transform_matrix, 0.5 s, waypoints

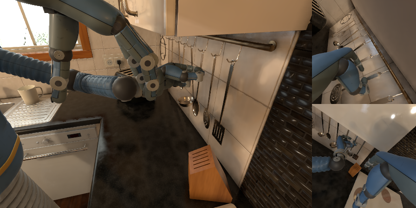R 650 -239 480, 0 0 -100, 100 0 0, 154, tips 26 -17 196, 37 167 199, 7 168 200, -22 168 194. L 1001 -25 417, 95 -31 0, -30 -95 11, 15, tips 29 -46 176, 31 -104 179, 11 -69 120, -18 -65 107. Camera 694 -569 611, 18 86 -48, 97 -22 -2
right matrix: 0.000 1.000 -0.002 0.650 1.000 0.000 0.003 -0.239 0.003 -0.002 -1.000 0.480; gripper: 0.154; thumb: 0.026 -0.017 0.196; index: 0.037 0.167 0.199; middle: 0.007 0.168 0.200; ring: -0.022 0.168 0.194
left matrix: 0.037 -0.304 0.952 1.001 0.102 -0.946 -0.307 -0.025 0.994 0.108 -0.004 0.417; gripper: 0.015; thumb: 0.029 -0.046 0.176; index: 0.031 -0.104 0.179; middle: 0.011 -0.069 0.120; ring: -0.018 -0.065 0.107

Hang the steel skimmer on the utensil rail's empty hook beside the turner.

right matrix: 0.000 1.000 -0.001 0.650 1.000 0.000 0.000 -0.239 0.000 -0.001 -1.000 0.480
left matrix: 0.029 -0.305 0.952 0.908 0.102 -0.946 -0.307 0.006 0.994 0.106 0.004 0.417; thumb: 0.030 -0.045 0.176; middle: 0.011 -0.070 0.119
